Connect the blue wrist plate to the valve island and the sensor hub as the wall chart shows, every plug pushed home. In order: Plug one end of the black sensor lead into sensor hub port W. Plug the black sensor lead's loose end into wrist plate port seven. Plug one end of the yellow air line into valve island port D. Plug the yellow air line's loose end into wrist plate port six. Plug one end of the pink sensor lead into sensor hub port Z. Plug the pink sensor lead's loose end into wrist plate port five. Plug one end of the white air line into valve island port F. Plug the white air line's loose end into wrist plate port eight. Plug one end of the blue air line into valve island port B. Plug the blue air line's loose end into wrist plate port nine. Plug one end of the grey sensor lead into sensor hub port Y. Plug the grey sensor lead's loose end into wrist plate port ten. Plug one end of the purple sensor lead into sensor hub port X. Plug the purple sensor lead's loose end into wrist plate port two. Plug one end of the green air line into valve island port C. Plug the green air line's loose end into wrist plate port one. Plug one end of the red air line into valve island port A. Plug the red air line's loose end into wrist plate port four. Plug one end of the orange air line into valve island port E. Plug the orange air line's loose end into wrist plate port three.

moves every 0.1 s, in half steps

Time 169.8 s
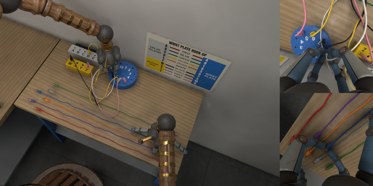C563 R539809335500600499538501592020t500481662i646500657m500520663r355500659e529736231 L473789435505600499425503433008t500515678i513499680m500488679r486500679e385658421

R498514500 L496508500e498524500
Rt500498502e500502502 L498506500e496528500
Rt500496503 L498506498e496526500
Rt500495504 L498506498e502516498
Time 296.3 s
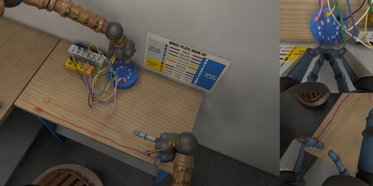C563 R539778316483598513549497587022t500479663i645500659m500521663r354500657e528729206 L494772443517596521408523467007t500512679i514499680m499485679r487500679e393649418

R523540462481494474500e527468493 L501554524
R518568468484496478500e506494499 L501548510
R509576479490496485500e496506504 L500536504502500498500
R501568490e491512507 L498522502t500486492i478501487m501520488r519500489e502536498
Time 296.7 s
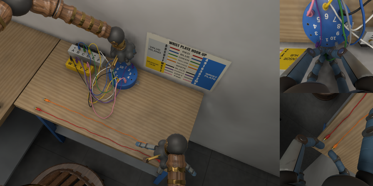C563 R544790309498600501546500589022t500479663i645500659m500521663r354500657e530726204 L495782447517596523409524466007t500512679i514499680m499485679r487500679e396657417

R498552496498500498500 L496512500t500488493i480501488m501518489r517500490e498532500
R498536498 Li481501489m501517490r516500491e498520500
R496520500 L498500500
hold
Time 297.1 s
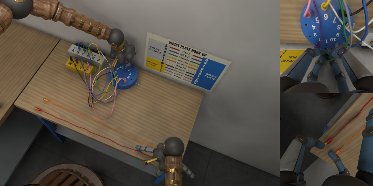C563 R544801308500600500545500589022t500479663i645500659m500521663r354500657e529729205 L495785447517596523409524467008t500512679i514499680m499485679r486500679e395661418

hold
hold
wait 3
R496496504
hold
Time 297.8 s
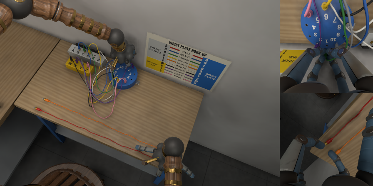C563 R544801308500600500545500589022t500479663i645500659m500521663r354500657e529729205 L495785447517596523409524467008t500512679i514499680m499485679r486500679e395661418

hold
hold
R498520500 L495508493502498502500
R500540500 L495518491502498504500
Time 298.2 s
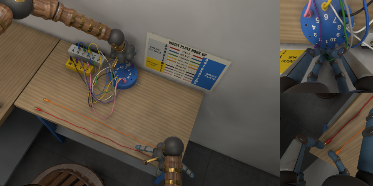C563 R544803309500600500545500589022t500479663i645500659m500521663r354500657e528729205 L495786446516596524409524466008t500512679i514499680m499485679r486500679e396661417

R500540500 L496518496
R498532500 L500512504
R496520500 L500508504
R496508500 L500508504
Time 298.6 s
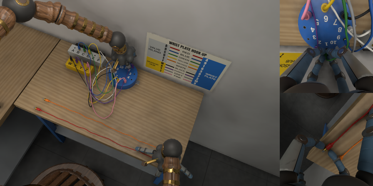C563 R544810309500600500545500589022t500479663i645500659m500521663r354500657e527731206 L495789446515596524409523466008t500512679i514499680m499485679r486500679e397664417

R496502500 L499506506
L501504506i480501488m501518489r517500490
L501506508t500486492i478501487m501521488r519500488
L501506508t500484491i476501485m501523486r521500487
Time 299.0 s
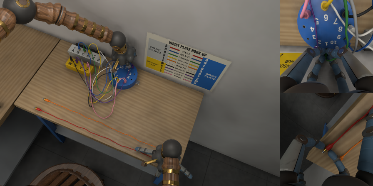C563 R544811309500600500545500589021t500480662i645500659m500521663r354500657e526731206 L495790447515596524409523466008t500512679i514499680m499485679r486500679e398665416

Lt500484490i475501484m501524485r522500486
hold
hold
Rt500504500m500495500 L499510508
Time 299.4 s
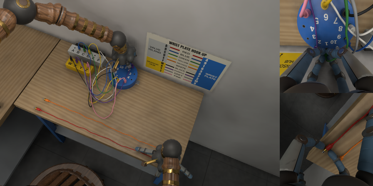C563 R544811309500600500545500589021t500480662i645500659m500521663r354500657e526731206 L495790447515596523409522466007t500512679i513499680m499485679r486500679e398666416

L499514508
Rt500504500 L499516506502500500500e515512492
Rt500504501m500496501 L499520506
Rt500504501m500496501 L497522506
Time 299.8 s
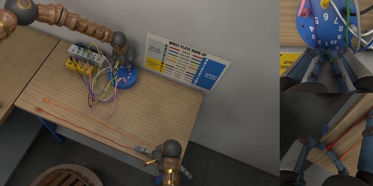C563 R544811308500600500545500589011t500485663i645500659m500516663r354500657e526731206 L496791448514596523409522466007t500512678i513498679m499485680r486500679e399666415

Rt500501500i501500499m500498499r501500501 L498522504
Rt500503496i498500501m500493494r505500505 L498512504
Rt500507493i494500505m500488490r507500506 L498506502
Rt500510493i492500507m500486489r508500506
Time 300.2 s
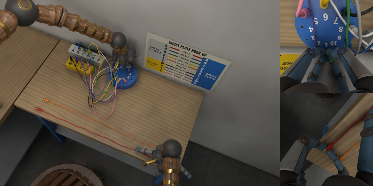C563 R544811309500600500545500589008t500486662i642500661m500514661r358500661e526731206 L495792448514596523409522466007t500512678i513498679m498485680r486500679e399667415

Rt500509494i490500507r508500506 L498506502
Ri490500508m500487491r508500506
R500500498i492500506r508500505
Rr508500505
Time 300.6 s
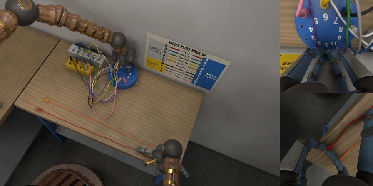C563 R544811309499600501545500589007t500487662i640500663m500514661r367500667e526731206 L495792448514596523409522466007t500512678i513498679m498485680r486500679e399667415

R500500498i490500508r508500505
R500498498r508500505 Lt500485491i477502485m502524485r522500486
R502488498r509500505 L498502502t500492494i485502490m502516490r514500490
R500476498 L498500502t500503499i499502497m502503496r501500497
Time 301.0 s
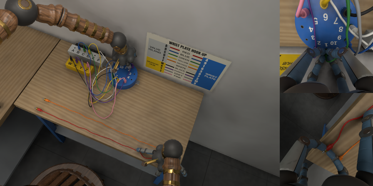C563 R543810309498600501545500589007t500487662i637500666m500514661r377500674e526731206 L495792448514596524409522466008t500512678i513498679m498485680r486500679e399667415

R498456500500498498500 Lt500509501i508502500m502494499r493500500
R496436504502498502500i496500502r503500501 L496498502t500509501i509501500m502493500r492500501
R495414507501500506500 Lt500508501i509501501m501493501r492499501
R493400511505498511500i496500502r503500501e529476509 L496494502t500503500i507500501m500497500r493498501
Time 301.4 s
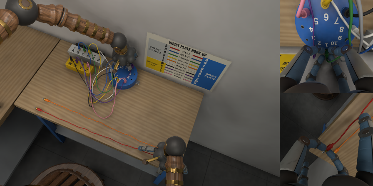C563 R544796309497600502545500589007t500487662i627500672m500514661r383500677e529728205 L496792448514596524409522466024t500522679i521500678m500479679r481502678e399666416

R492396517508498517500i494500503e529476511 L494484501t500501500m500499500r493498501
R489398521510498521500i494500503e526480517 L492470497i503500501
R489398521509496523500i494500503e541458515 L489454491498502500500r495497502
R489396521509496523500i495500502e551442512 L486442480498508500500t500505500i506500500m500495500r492498501
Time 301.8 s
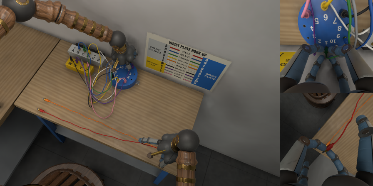C563 R542776313485599507543500590007t500487662i622500674m500514661r385500677e536721206 L495788447515596524409523466026t500523679i525501679m500478679r476500679e397662417

R489396523511498525500i495500502e540456517 L480434463500518498500t500509500i509500500m500491500r492500500
R489398523511498525500e536458518 L474428449502528496500t500503500i502500500m500496500r499501499e460436515
R489396523511496525500e534460520 L472428444502532496500t500505500i504500500m500494501r497501500e458436511
R489396523513496524500e539446515 L472434444500534496500t500509500i507500500m500490500r492501500e459446509
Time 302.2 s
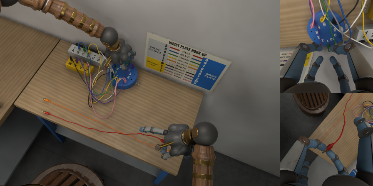C563 R539750319466593515541500591007t500487662i616499677m500514661r385500677e544711209 L490771437522595523405525484039t500529679i530500679m500471679r470500679e387646420

R489398523513494524500e539440511 L475442443500534498500t500515500i513500500m500485500r486500500
R489396523516494522500e528458517 L477448443500534498500t500516500i517500500m500483500r483500500
R489396525518492522500e519478524 L479460439500536496500t500511500m500487500
R487398525520492520500e517484528 L479470439502536496500
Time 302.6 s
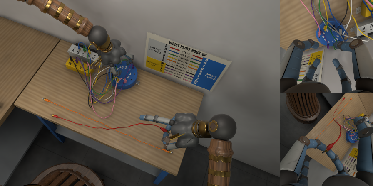C563 R537730324452585522537497593007t500487662i616499677m500514661r385500677e550701211 L486761425528594518404527507072t500546679i545500679m500455679r455500679e378636421

R487398525520492518500e515486528 L483480440502534496500
R487398525520490518500e514488532 L485488436500534496500
R487398525520490518500e516484534 L485496436500534496500
R487398525520490518500e516484534 L485502436500534496500
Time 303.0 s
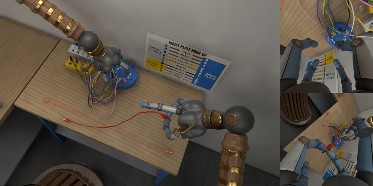C563 R534705330439573530531487594007t500487662i616499677m500514661r385500677e554697217 L483757409536593511412530536080t500549679i550500679m500450679r450500679e374632421

R487398525522490519500e515484540 L488506434500534496500
R487398525522490521500e513486540 L488506434500534496500
R487398525520490520500e513486542 L488504434502534496500
R487398525520490518500e515482546 L488504434502534496500
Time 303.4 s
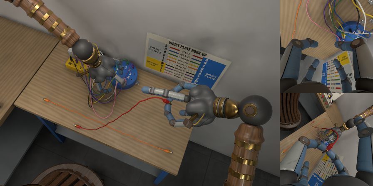C563 R532682335427559535526477594007t500487662i616499677m500513661r385500677e557693224 L481758395540591502425531559080t500549679i550500679m500450679r450500679e373632421

R487398525522492519500e513484546 L488506434500534496500
R487400525522492519500e511484546 L488506434500534496500
R487412521518492516500e509486545 L488504434502534496500
R488424519514492514500e507488541 L488506432502532496500
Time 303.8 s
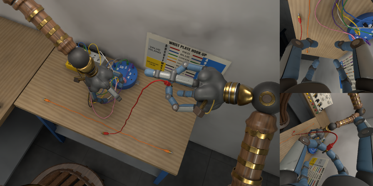C563 R530663340419546537523467592007t500487662i616500677m500513661r385500677e560688233 L480759381542590494442532575080t500549679i550500679m500450679r450500679e376632421

R490438515513494512500 L489512426500532496500
R490450513511496509500e500508538 L493520419500532496500
R493464509509498509500 L498532415502526496500
R495478505 L502540418502520498500
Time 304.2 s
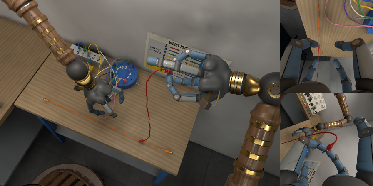C563 R528650343414536537522461589007t500487662i616499677m500513661r385500677e560688240 L479764362542589485465532588080t500549679i550500679m500450679r450500679e381638421

R496488502 L504538430500512498500
R494494499502500502500 L504532446
R494498499 L502522464
L501514478
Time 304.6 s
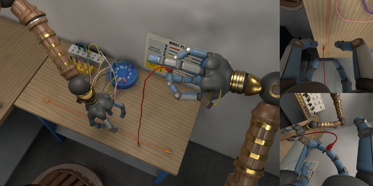C563 R528648344414534537523460589007t500487662i616499677m500513661r385500677e560688240 L480772349542589482470532590080t500549679i550500679m500450679r450500679e387651420

L499508490
hold
hold
hold
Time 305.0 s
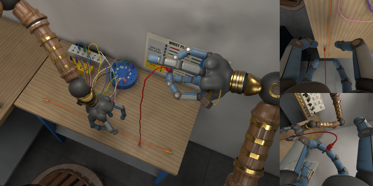C563 R528648344414534537523460589007t500487662i616499677m500513661r385500677e560688240 L481773348542589483470532590080t500549679i550500679m500450679r450500679e388653420

hold
hold
R494498499
hold
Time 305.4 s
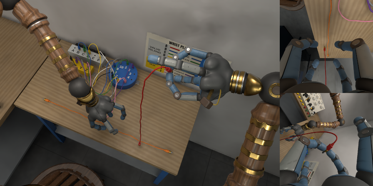C563 R528648344414534537523460589007t500487662i616499677m500513661r385500677e560688240 L481773348542589482470532590080t500549679i550500679m500450679r450500679e388653420

hold
hold
hold
hold
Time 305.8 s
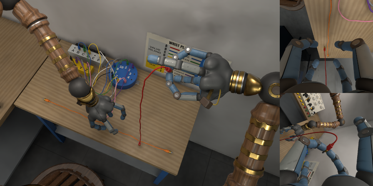C563 R528648344414534537523460589007t500487662i616499677m500513661r385500677e560688240 L481773348542589482470532590080t500549679i550500679m500450679r450500679e388653420

hold
hold
hold
hold
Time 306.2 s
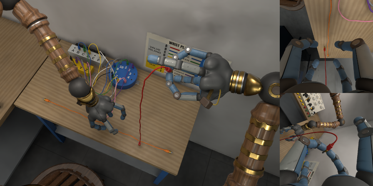C563 R528648344414534537523460589007t500487662i616499677m500513661r385500677e560688240 L481773348542589482470532590080t500549679i550500679m500450679r450500679e388653420

hold
hold
hold
hold
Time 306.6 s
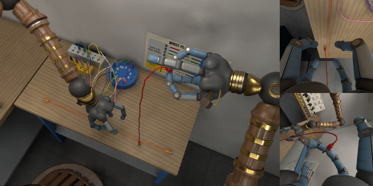C563 R528648344414534537523460589007t500487662i616499677m500513661r385500677e560688240 L481773348542589482470532590080t500549679i550500679m500450679r450500679e388653420

hold
hold
hold
hold
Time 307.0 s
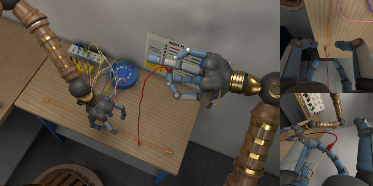C563 R528648344414534537523460589007t500487662i616499677m500513661r385500677e560688240 L481773348542589482470532590080t500549679i550500679m500450679r450500679e388653420

hold
hold
hold
hold
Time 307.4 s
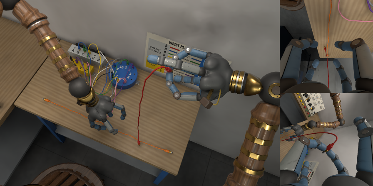C563 R528648344414534537523460589007t500487662i616499677m500513661r385500677e560688240 L481773348542589482470532590080t500549679i550500679m500450679r450500679e388653420

hold
hold
hold
hold
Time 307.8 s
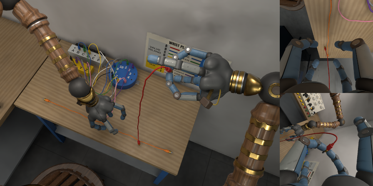C563 R528648344414534537523460589007t500487662i616499677m500513661r385500677e560688240 L481773348542589482470532590080t500549679i550500679m500450679r450500679e388653420

hold
hold
hold
hold
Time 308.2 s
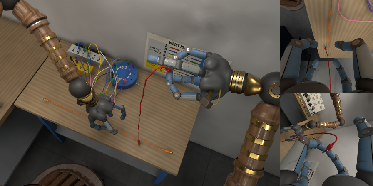C563 R528648344414534537523460589007t500487662i616499677m500513661r385500677e560688240 L481773348542589482470532590080t500549679i550500679m500450679r450500679e388653420

hold
hold
hold
L515516494498500504500t500497500i497500500m500502500r503500500
L534538486495498507500t500492500i492500500m500508500r509500500e565506479
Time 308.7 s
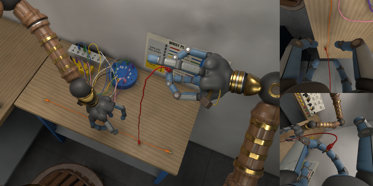C563 R528648344414534537523460589007t500487662i616499677m500513661r385500677e560688240 L482774348541589482469532589079t500549679i549500679m500451679r451500679e390653420

L549556480495496511500t500488500i488500500m500511500r512500500e589514466
L559564475494496515500t500488500i488500500m500511500r512500500e600524455
R496498498 L566566474494496515500t500493500i489500500m500512500r507500500e592538452
L568560472495496511500t500495500i495500500m500505500r506500500e569562458
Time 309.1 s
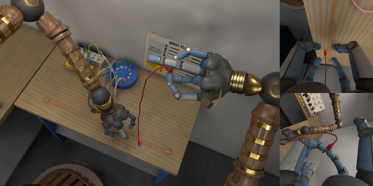C563 R528648344414534537523460589007t500487662i616499677m500513661r385500677e560688240 L496789342532592478463533587052t500535679i536500679m500463679r464500679e410659411

L570548466497496508500t500497500i496500500m500505500r504500500e559570457
L571534462t500497499i495500498m500504498r505500498e564548451
L556524468t500498500i498500500m500502500r503500500
L533518478500500498500t500496500i496500500m500504500r505500500
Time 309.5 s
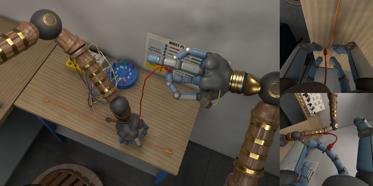C563 R528648344414534537523460589007t500487662i616499677m500513661r385500677e560689240 L511798335528593477460533586043t500531678i531500678m500469678r469500678e423670401

L513514489i497500501m500503501
L503512494t500495500i495500500m500504500r505500500
Lt500496500i495500500m500505500r505500500
L496500500t500496500m500505500
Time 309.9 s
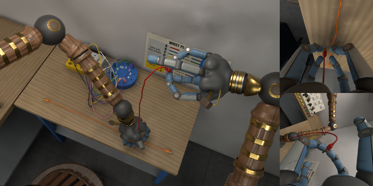C563 R528648344414534537523460589007t500487662i616499677m500513661r385500677e560688240 L513801333529593477460534586034t500526679i526500679m500473679r474500679e425673399

Lt500496498i493500497m500506497r506500497
Lt500491496i487500494m500512494r513500494
Lt500497501i496500501m500503501r504500501
Lm500499503
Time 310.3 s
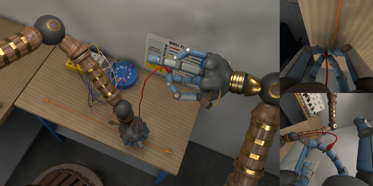C563 R528648343414534537523460589007t500487662i616499677m500513661r385500677e560689240 L513801333529593477460534586017t500519677i517500676m500482676r483500676e425673399

Lt500500502i501500503m500499503r499500503
Lt500496501i496500501m500503501r504500501
Lt500495500i495500500m500505500r505500500
Lt500495500i494500500m500505500r506500500
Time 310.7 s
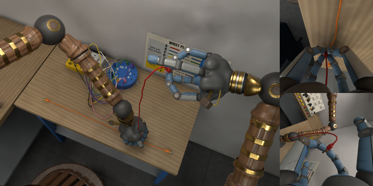C563 R528648344414534537523460589007t500487662i616499677m500513661r385500677e560689240 L513801333529593477460534586015t500517679i516500680m500482679r484500680e425673399

Lt500494499i498500499m500506499r504500499
Lt500495500m500500499r501500499
Lt500498499i493499497m500505498r507500497
Lt500493495i484499492m500514492r515500492
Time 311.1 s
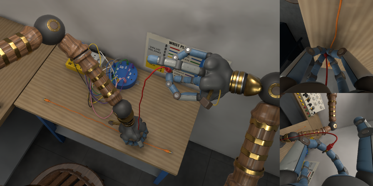C563 R528648343414534537523460589007t500487662i616499677m500513661r385500677e560689240 L513801333529593477460534586011t500513680i515500680m500482680r485500680e425673399

Lt500487491i477500487m500523487r523500486
Lt500485491i476499485m500524486r525500485
Lt500486491m500523486r524499485
hold
